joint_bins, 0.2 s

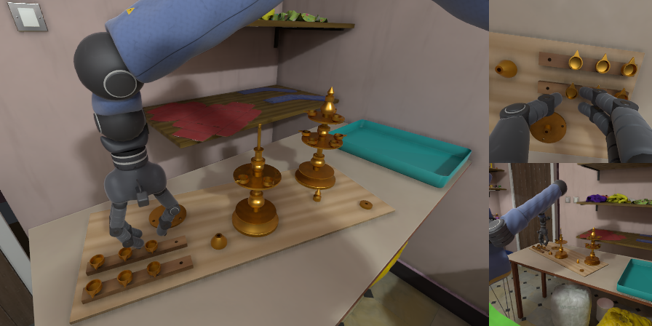R joints 119 6 -124 100 -56 24 99, 728 92 74, 0 0 -100, 12 99 0, 28, tips 0 -26 177, 15 25 178, -15 25 178. Torso joints 571. Camera 282 136 478, 73 -48 -49, -55 -84 2

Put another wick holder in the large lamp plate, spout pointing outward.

122 128 128 128 127 122 139 48 128 128 128 128 128 128 128 128 128 128
